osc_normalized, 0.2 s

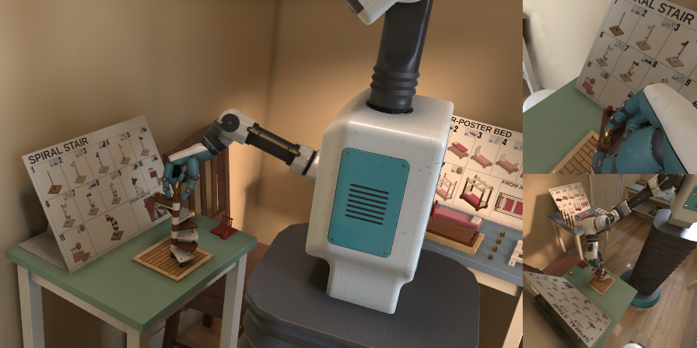R 483 -334 190, -7 44 -89, 99 15 0, 13, tips 15 28 124, 15 67 126, 6 44 72, -10 40 65, -21 39 59. Base. Camera -84 852 872, 26 -87 -42, -94 -33 10

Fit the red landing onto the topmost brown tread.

[-0.003, -0.010, 0.008, 0.000, 0.000, 0.000, 0.71, 0.000, 0.000, 0.000, 0.004, 0.004, -0.007, 0.000, 0.000, 0.000, 0.000, 0.000, 0.000, 0.000, 0.000, 0.000, 0.000, 0.000, 0.000]
